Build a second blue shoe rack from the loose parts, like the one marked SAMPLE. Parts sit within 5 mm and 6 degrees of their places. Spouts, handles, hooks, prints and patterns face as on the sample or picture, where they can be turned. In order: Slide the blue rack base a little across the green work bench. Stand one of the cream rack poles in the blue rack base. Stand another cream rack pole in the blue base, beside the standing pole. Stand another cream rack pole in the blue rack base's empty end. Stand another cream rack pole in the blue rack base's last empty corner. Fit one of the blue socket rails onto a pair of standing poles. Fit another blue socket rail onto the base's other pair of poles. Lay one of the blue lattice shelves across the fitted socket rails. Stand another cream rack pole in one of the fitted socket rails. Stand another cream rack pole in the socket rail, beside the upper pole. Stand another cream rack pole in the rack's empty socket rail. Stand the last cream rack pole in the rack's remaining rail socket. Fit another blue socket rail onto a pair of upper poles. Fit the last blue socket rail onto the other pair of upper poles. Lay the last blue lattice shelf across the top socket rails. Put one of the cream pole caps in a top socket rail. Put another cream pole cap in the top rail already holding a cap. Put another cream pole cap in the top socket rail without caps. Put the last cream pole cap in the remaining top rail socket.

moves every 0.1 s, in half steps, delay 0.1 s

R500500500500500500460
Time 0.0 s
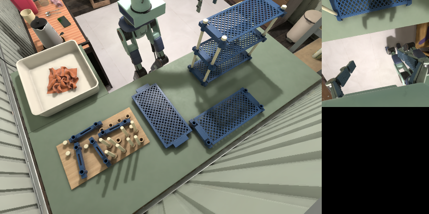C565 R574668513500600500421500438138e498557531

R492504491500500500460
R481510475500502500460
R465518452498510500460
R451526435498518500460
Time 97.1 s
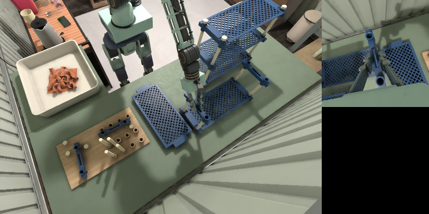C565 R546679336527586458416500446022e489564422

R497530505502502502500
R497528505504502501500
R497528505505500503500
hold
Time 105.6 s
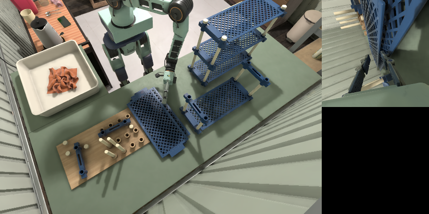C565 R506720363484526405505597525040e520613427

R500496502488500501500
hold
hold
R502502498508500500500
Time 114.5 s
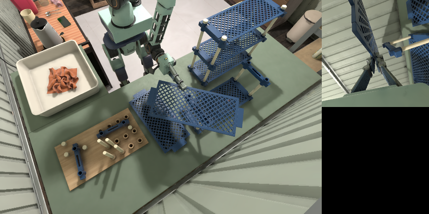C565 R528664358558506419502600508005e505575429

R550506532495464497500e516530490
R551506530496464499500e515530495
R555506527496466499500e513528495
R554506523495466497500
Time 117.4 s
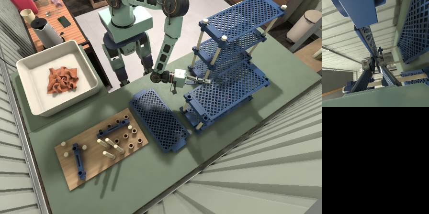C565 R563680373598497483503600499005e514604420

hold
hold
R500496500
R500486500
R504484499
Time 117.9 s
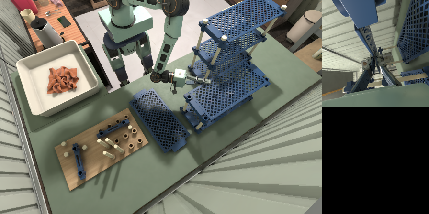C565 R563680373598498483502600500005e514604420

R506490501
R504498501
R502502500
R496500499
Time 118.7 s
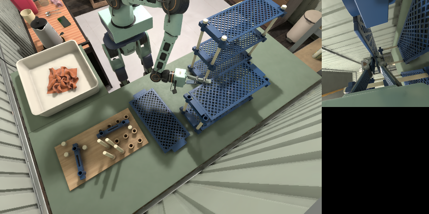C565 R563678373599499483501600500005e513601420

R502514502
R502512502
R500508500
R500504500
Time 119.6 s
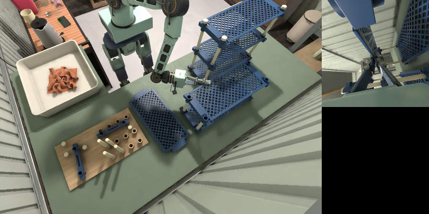C565 R563681373598499483501600499005e514604419

R500498500
hold
hold
hold
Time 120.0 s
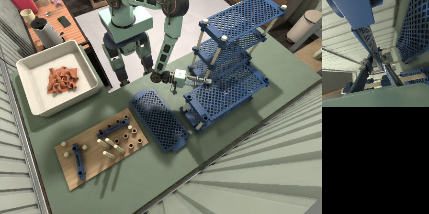C565 R563681373598498483502600500022e514604419

hold
R486498503
R469496507
R447494509e479492476
R431492511498502500500e464478463
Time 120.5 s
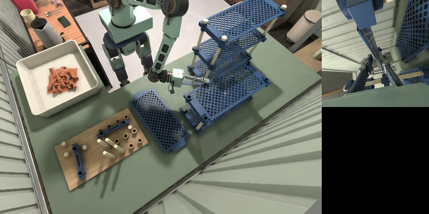C565 R558681374598499483501600500022e513603419

R426492506495510507500e453460463
R428492499493518516513e454444475
R444496497490522522500e474442501
R458498497491524524500
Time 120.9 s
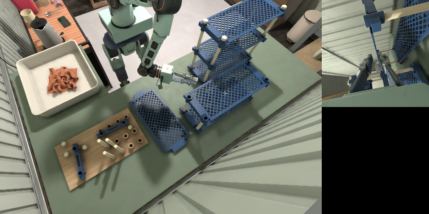C565 R543679374596506472493600496024e504595412

R468500494491524526500
R468500493489526527500
R466500493489524527500
R465500491489522527500
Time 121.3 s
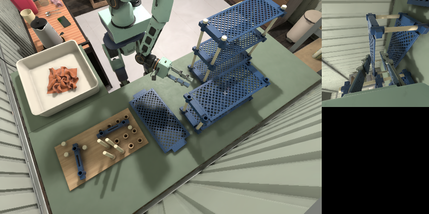C565 R535679373586521454472596492035e504584419

R465498487488522529500e508460549
R464498485486520530500e509462551
R466498483486516530500e506468546
R462500477484514532500
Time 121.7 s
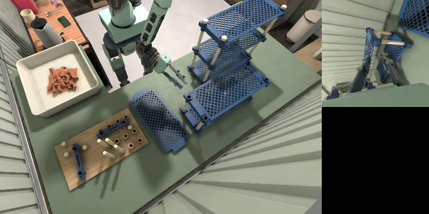C565 R527679370572533439451586488035e505575429

R461498478485510534500
R462498477485508534500
R461498471485508534500
R461500469487508533500e509490535
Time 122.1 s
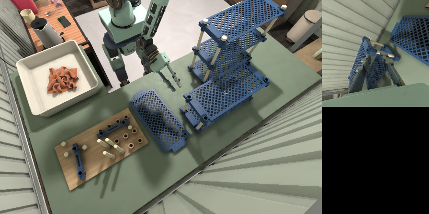C565 R519678365558541430430569483035e505569437

R461498469489508535500
R461498469489510535500
R460498466493514534500
R460498464497516535500
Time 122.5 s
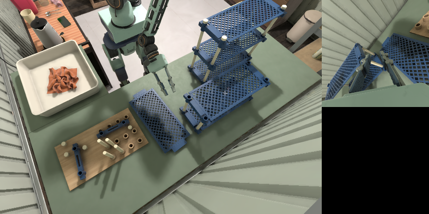C565 R510678358541548422413547483035e506567444

R458498464499516535500
R458498464501516533500e514504536
R457498460505518532500e516508529
R456498454509520533500e514508518
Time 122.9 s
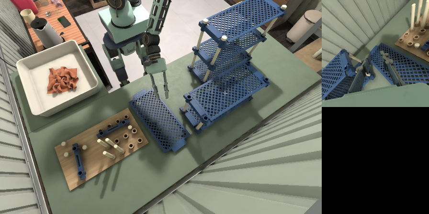C565 R501678350518556419403524494035e508566451

R453500451515518532500e506506501
R448500450518518529500e496504480
R443498443523516524500e475490450
R437498436526512519500
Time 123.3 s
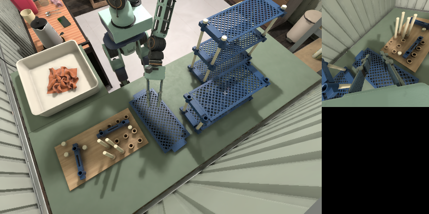C565 R490677338494566426400501509035e509567451

R435500432527504511500
R437498434528498504500
R444496440522490497500
R454496446515482493500e373472423
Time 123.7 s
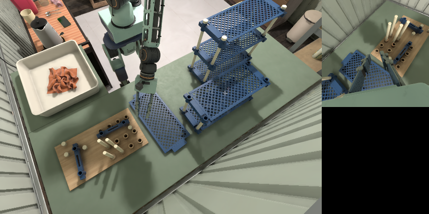C565 R476677324487579440401491510035e492561430

R459496453511478492500e377482438
R465498458506474491500e370488448
R465498462502472491500
R468498466500470490500
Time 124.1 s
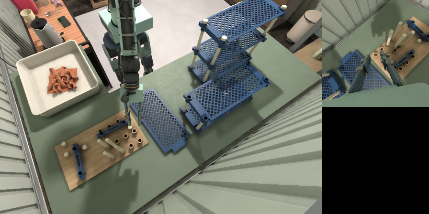C565 R468677314499584445400495495035e465557416

R470498465500466490500
R470498465498466488500e355528471
R473500467494464489500
R473500467492462489500
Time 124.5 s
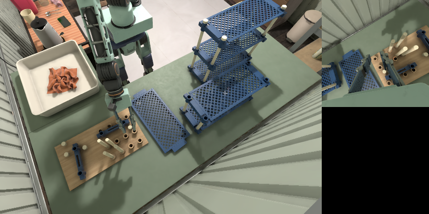C565 R461676306520583447405502468035e436560408

R471500467490464490500
R473500469487466488500
R475502468485466489500
R470502463483468489500
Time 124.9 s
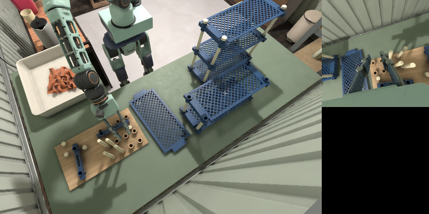C565 R456676299537577449416504446035e407573405

R465506458479470488500
R462512457479476488500
R468520466486486493500
R479524476493492495500
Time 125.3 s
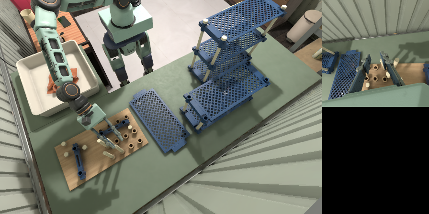C565 R447677290555566449431501428035e388595404

R492516489
hold
hold
R502500500
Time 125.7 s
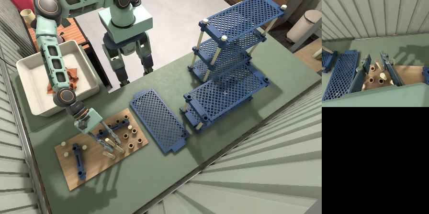C565 R445680288557564449433501426035e386603403

R500504500
R500518500
R500536500498500502500
R500548500
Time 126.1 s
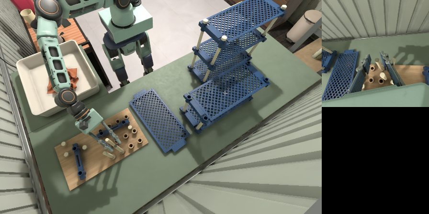C565 R445683288557564448432501426035e386604403

R500546502
R498532500
R498516500
R500506500
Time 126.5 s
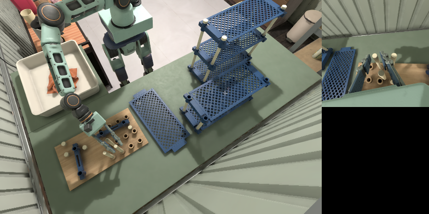C565 R445691288557564448433500426035e386610402

hold
hold
R500498500500502500465
hold
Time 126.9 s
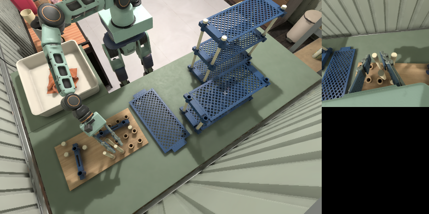C565 R445692288556564448432500426035e386610401

R500500500500500500500
hold
R500500500
hold
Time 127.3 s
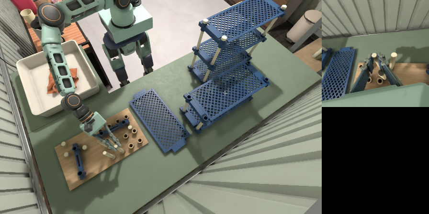C565 R445692288556564448432500427016e386610401

hold
hold
R500484500
R500466500
R504448501
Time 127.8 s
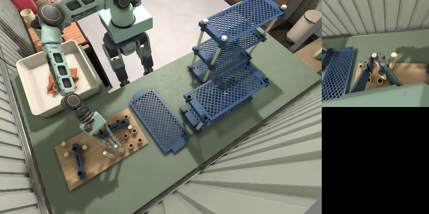C565 R445690288556564448432500427015e386609402

R513438505
R539434512502498500500
R568438522502496500500
R587444527500496500500
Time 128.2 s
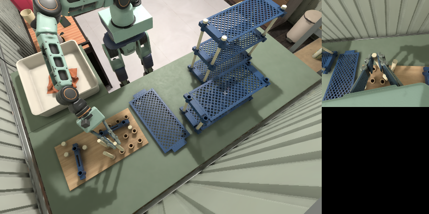C565 R449678289556564448432500426015e387599403

R592450530500494500500
R593456532500492498500
R592460530500492498500
R594458531500494500500
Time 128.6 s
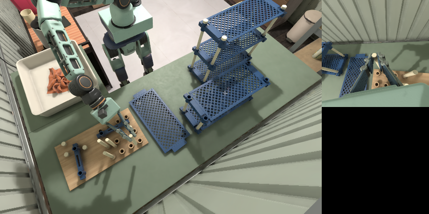C565 R468666295559564451435500424015e395586404

R594458531500494500500
R597458533500494500500
R594460531500492500500
R594460531500492500500
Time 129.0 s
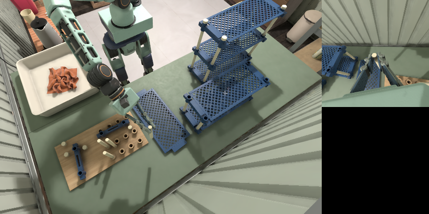C565 R490657303561564453439500421015e405576404

R595460535500494498500
R593462535500494498500
R595462535500494500500
R595464535500494500500
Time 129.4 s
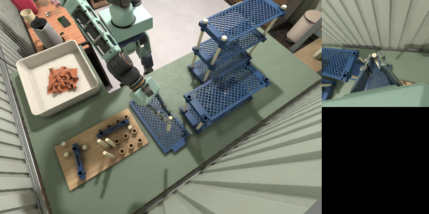C565 R511648310563564456443500418015e417569404

R593464535500494500500
R593464535500494500500
R596466539500494500500
R597466541500494500500
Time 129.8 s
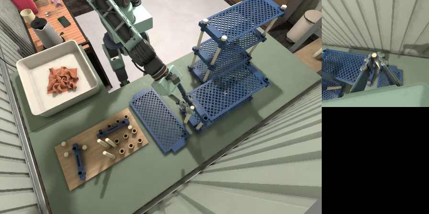C565 R532640318565564459447500415015e431562406

R593470542500494500500
R595472543500494500500
R595478543500494500500
R595480545498494498500
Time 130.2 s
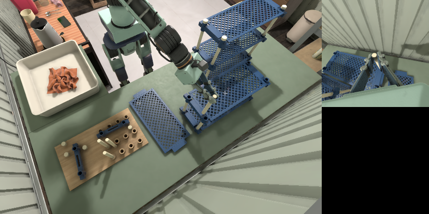C565 R553633327567564463451500413015e445558409

R594484548498494498500
R594486548500494500500
R597490551500492500500
R597492551500494500500
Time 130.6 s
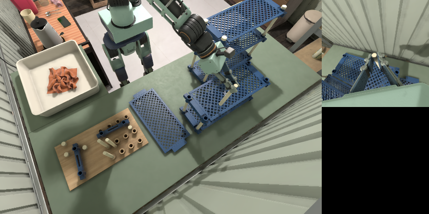C565 R574630338569564466455500411015e459558412

R592494550500494500500
R593496552500494500500
R593500554500494498500
R596500555500494498500
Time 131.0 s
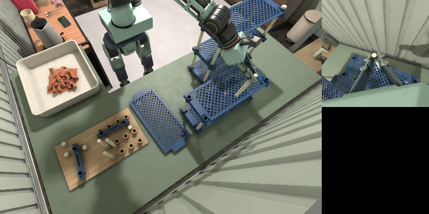C565 R595628349570565469460500408015e474560416

R593502554498494500500
R593502552498494500500
R593502552500494498500
R593504554500494498500
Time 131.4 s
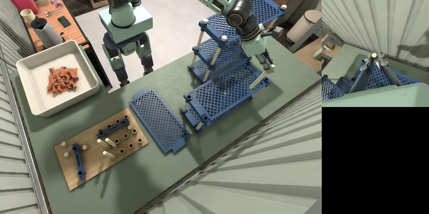C565 R616629361571565473464500407015e490567420

R591506554500494498500
R591512554
R584518548500498500500
R561524536
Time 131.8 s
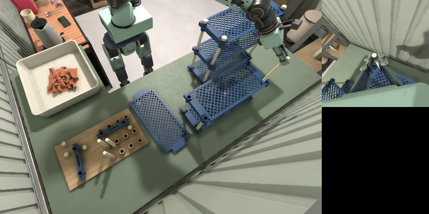C565 R637630373573564476468500405015e505579425

R535526519500498498500
R516516507
hold
hold
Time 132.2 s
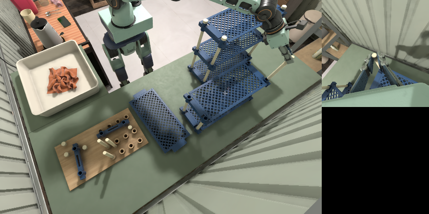C565 R646635379573564477469500405015e514589429

hold
R496510501
R496520501
R498520500
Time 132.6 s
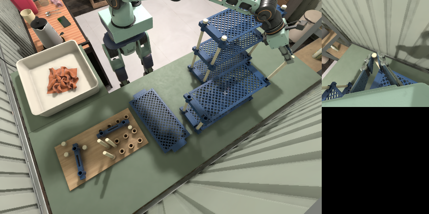C565 R646636379573564477469500405015e513588428

R498518498
R500536500501500504500
R502554500501500506500
R502550500
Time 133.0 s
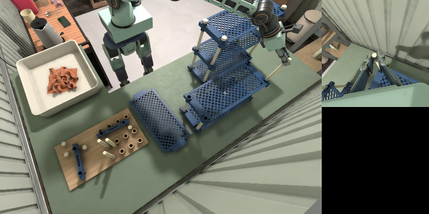C565 R645639379573564477469500405015e513589428

R500536500
hold
hold
R498526500
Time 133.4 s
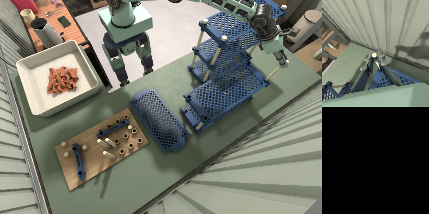C565 R646643379573564477469500405015e514590428

R498530500
R498538500
R500546500504500507500
R500548500
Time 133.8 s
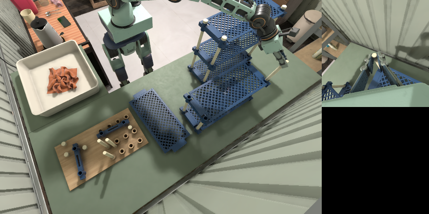C565 R645643379573564476469500405015e514590428

hold
hold
R500556502
R500564502504498509500
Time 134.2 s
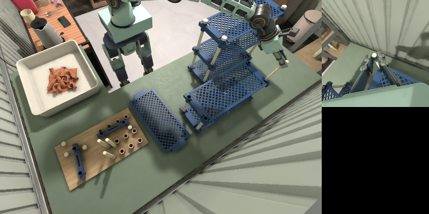C565 R645643379573564477469500405015e514590428

R500566502504498511500
hold
hold
R500536500501500506500
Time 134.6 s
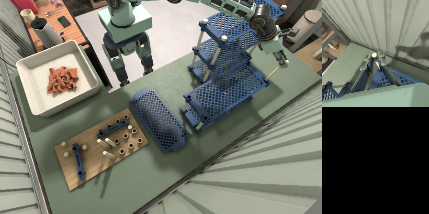C565 R645643379573564477469500405015e514591428

R500510500500500502515
R502504498500500502500
hold
hold
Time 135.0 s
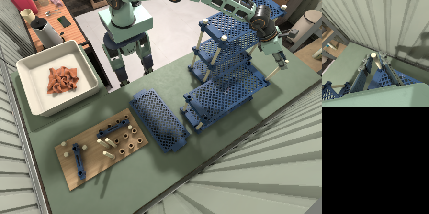C565 R646644379573564477469500405030e513589428

hold
hold
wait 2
R500486500
R500470500
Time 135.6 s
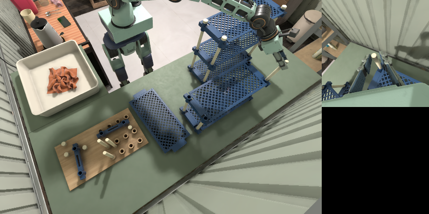C565 R645644379573564477469500405030e513589428

R498454500
R493450497
R473460487
R448480476500502500500
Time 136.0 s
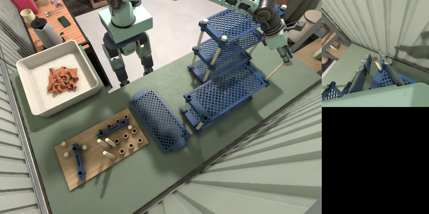C565 R645635379573564477469500405030e512587428

R425496465500504502500
R409508458503506504505
R405516457503506504500
R403520455503508504500e431456474
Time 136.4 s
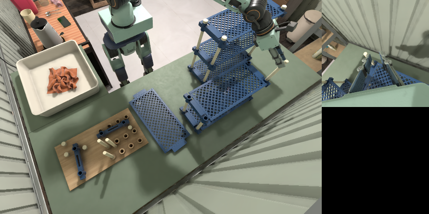C565 R630633371572565475466500406030e500573425

R403520455503508505500e435464475
R405520455505508505500e441468482
R403520455505508505500e443472483
R405520455503508505500
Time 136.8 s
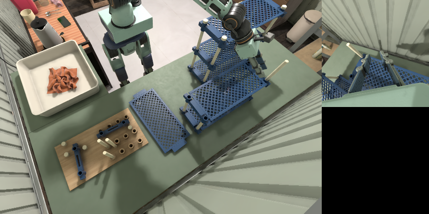C565 R608637361568567472461502408035e486564420

R405520455503508505500
R405522455503508505500
R403522455503508505500
R405520455503508505500
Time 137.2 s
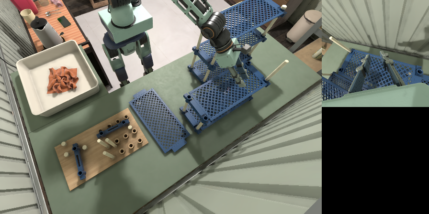C565 R587642351564570469455502411035e473559417

R405520455503508505500
R405520455503508505500
R405520455503508505500
R403520455503508505500
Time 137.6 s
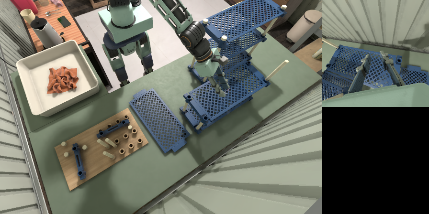C565 R568646343560573467450502413035e461557414

R403520455505510503500
R405522457505510503500
R405522455503508505500
R405522455503508505500
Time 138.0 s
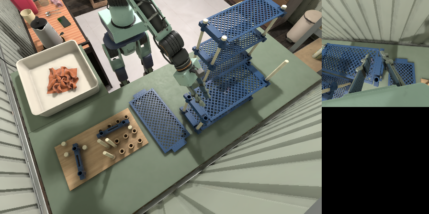C565 R544651331555575465443503418035e450557411

R405520455503508504500
R403520455503508504500
R403520455503508505500
R405520457503508505500
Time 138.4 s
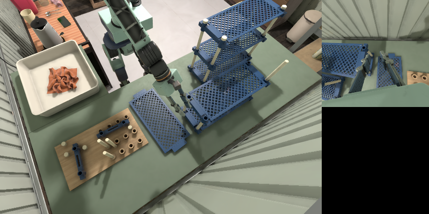C565 R525655323551578464439503421035e439559408

R405520455503510505500
R402520453503510504500
R405520457501508504500
R405520457501508506500
